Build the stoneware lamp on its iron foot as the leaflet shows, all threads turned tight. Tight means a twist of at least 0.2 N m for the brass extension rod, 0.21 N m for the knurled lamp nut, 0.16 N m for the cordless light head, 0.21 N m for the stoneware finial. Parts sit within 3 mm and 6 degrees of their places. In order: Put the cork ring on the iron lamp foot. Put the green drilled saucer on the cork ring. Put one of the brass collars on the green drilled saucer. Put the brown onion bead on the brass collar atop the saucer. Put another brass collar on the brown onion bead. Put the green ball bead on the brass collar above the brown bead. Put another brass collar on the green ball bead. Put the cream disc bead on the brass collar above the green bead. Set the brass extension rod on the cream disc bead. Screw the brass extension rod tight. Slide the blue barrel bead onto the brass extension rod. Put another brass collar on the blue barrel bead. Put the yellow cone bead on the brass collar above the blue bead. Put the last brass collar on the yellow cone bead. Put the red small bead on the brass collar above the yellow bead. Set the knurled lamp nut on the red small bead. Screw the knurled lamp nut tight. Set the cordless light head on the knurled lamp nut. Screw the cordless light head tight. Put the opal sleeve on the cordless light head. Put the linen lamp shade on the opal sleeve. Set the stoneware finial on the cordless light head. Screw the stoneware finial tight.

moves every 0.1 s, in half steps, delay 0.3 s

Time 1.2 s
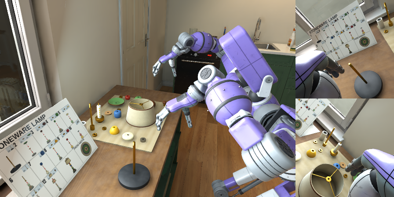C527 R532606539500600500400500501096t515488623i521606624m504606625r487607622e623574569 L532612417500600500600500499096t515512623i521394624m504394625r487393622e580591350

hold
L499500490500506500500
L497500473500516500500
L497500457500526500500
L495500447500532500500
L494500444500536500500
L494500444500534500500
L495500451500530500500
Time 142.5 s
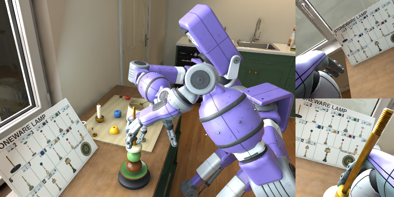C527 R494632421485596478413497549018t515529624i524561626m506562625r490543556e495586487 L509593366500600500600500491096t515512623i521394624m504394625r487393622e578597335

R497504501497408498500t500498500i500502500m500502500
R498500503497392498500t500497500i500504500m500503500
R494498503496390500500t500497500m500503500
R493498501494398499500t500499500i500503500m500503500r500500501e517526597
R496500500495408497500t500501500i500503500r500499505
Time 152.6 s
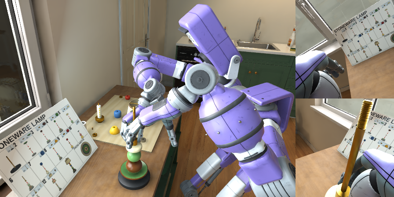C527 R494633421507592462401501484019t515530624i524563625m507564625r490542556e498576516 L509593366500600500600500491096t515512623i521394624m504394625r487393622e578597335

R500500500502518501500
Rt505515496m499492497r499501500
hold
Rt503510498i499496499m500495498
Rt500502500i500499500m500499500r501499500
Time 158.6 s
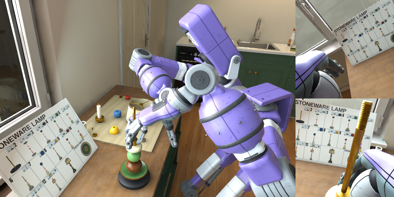C527 R494633421481592465413500549018t513529624i524562625m506563625r490542556e497573491 L509593366500600500600500491096t515512623i521394624m504394625r487393622e578597335

Rt499500500i499500500m500501500r500499500
R498500499500494500500t499499500i500501500m500501500
R498500499503486499500t500499500i500502500m500502500
R496500500501452498500t500498500i500503500m500502500
R493500501500414500500t500497500i500503500m500503500e499508614
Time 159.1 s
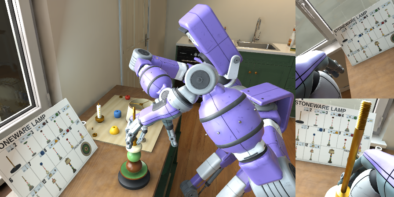C527 R494633421481592465412500548020t514528624i524563625m506563625r490543556e497573492 L509593366500600500600500491096t515512623i521394624m504394625r487393622e578597335

R494502503500394500500
R494500503500390500500i500502500m500502500r500500501e517520626
R495500502500404500500t501500500r500499505e520508591
R494498499498420499500m500501500r500499505e517498555
R495500497498430499500i500501500r500499505
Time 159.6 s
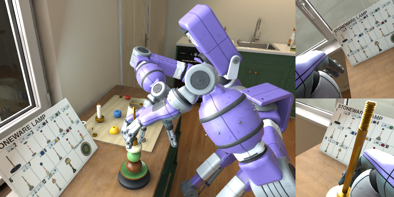C527 R493634420503592461400500494027t513525624i524567625m506567625r490542556e497575512 L509593366500600500600500491096t515512623i521394624m504394625r487393622e578597335

R495498497498434499500t501500500r500499505
R495498497498436499500
R495498497500436500500r500499503e487546490
R496500495500436500500
R498500495498428499500
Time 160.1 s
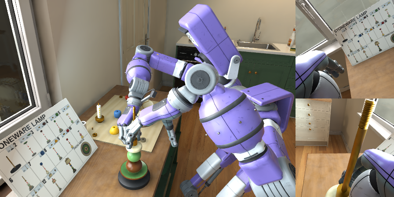C527 R493634421529592474432500426029t514525624i524568625m506569625r490541563e500576525 L509593366500600500600500491096t515512623i521394624m504394625r487393622e578597335

R498500495498418499500
R501502494500408500500
R502500492500398500500
R502500492500392500500e495510357
R504500493501386503500e512496347
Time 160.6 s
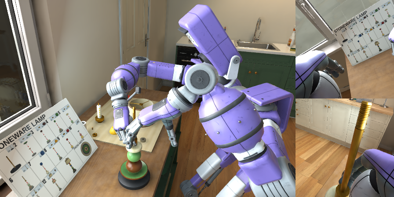C527 R493633420539592497493500400029t515525624i524569625m506569625r490540566e496590516 L509593366500600500600500491096t515512623i521394624m504394625r487393622e578597335

R506500494501406503500e521492368
R505500496502446501500
hold
R498500503
hold
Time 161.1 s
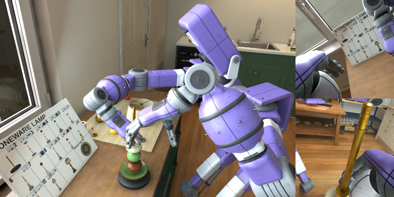C527 R493633420525592529577499437029t515524624i524569625m506569625r490540566e496594481 L509593366500600500600500491096t515512623i521394624m504394625r487393622e578597335

Rt500505500i500496500m500495500
Ri500495500
R499500502500502500500t500505500i500495500m500495500
R499500502500504500500t500500499i500495500m500499500
R499500502500506500500t501504499i500498499m500498499
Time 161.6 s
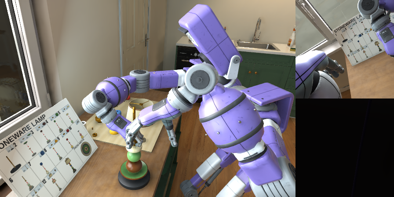C527 R493633420523592531582500442027t515525624i524568625m506567625r490540566e497593478 L509593366500600500600500491096t515512623i521394624m504394625r487393622e578597335

R499500502500512500500t501509498i499496499m500495498r500501498
R497500501500530500500t502514496i499494498m500492497r500500497
R495500504500568500500t501510498i499496499m500494498e482500593
R496500507500598500500r500500497
R498500508500608500500t501511497i499495498r500500497
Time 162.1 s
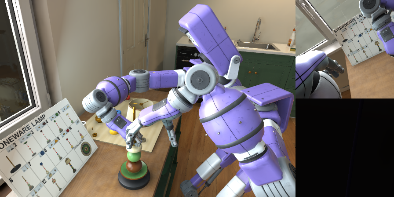C527 R493633420524592530578500438021t515529624i524564625m506565625r490540565e496594481 L509593366500600500600500491096t515512623i521394624m504394625r487393622e578597335

R498500508498608499500t501513496i499494498m499493497e512480635
R499500506498596499500r500501497e520464607
R500500504500588500500e523446577 Le503498499
R500500504499578502500r500501497e524434552
R500500504497566501500
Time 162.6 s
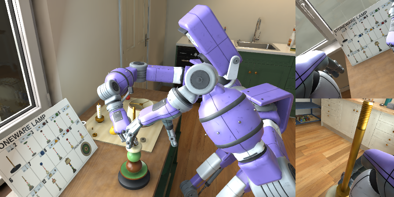C527 R493633420539592503505501400020t515530624i524564625m507564625r490540561e495592513 L509593366500600500600500491096t515512623i521394624m504394625r487393622e578597335

R503500504498564499500
R503500504501564498500m500495498r500501499e508478507
R503500502501566498500
R503500502500570500500
R502500501499574502500
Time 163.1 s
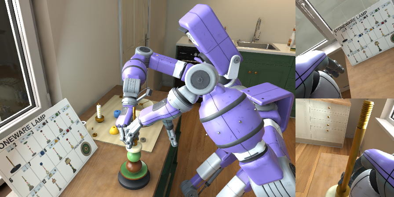C527 R493633421531592476439500421019t515529624i524564625m506563625r490541557e500577526 L509593366500600500600500491096t515512623i521394624m504394625r487393622e579597335

R503500499500586500500e483486431
R504500500500602500500
R504500497500612500500e490478362
R504500497500610500500
R504498497502570501500
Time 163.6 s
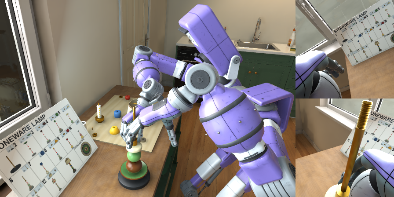C527 R494633421509592462402501479019t515530624i524564625m506564625r490542556e498575517 L509593366500600500600500491096t515512623i521394624m504394625r487393622e578597335

R501500498502526501500
hold
hold
R497500501503498499500t503511498i499496499r500501499
R497500501503496499500t501504499i500498499m500498499r500501500
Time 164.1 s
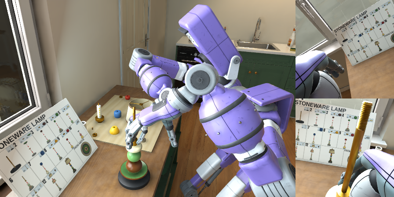C527 R494633421481592465413500549020t513529624i524563625m506564625r490542556e498573491 L509593366500600500600500491096t515512623i521394624m504394625r487393622e578597335

R497500501500492500500t500499500i500501500m500501500r500499500
R497500501500482500500m500502500r500499501
R495502502501446498500t500499500i500502500m500502500e497498571
R493502501501408498500t500499500i500503500m500503500
R494500503500394500500t500499500e508516637
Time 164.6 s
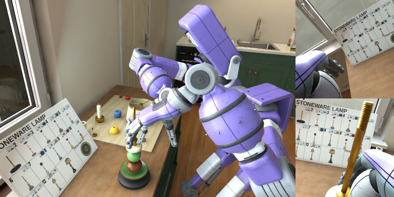C527 R494633421482592465411500546021t514527624i524563625m506564625r490543556e497573492 L509593366500600500600500491096t515512623i521394624m504394625r487393622e578597335

R494500503500392500500
R496498500498408499500t500499499e519510586
R497498498498422499500t500499500i500501500m500501500r500499503e517494548
R497498498498432499500t501500500r500499505
R495498497498434499500i500501500r500499506
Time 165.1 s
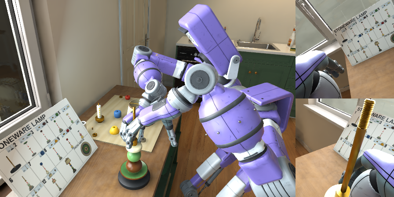C527 R493634421511593464404500471027t514525624i524567625m506567625r490542557e499575519 L509593366500600500600500491096t515512623i521394624m504394625r487393622e579597335

R493498496497438501500r500499505
R494498494497440501500r500499504e484562496
R498498495498438499500i500501500e479588484
R497502496501426498500e477592455
R498502495500408500500
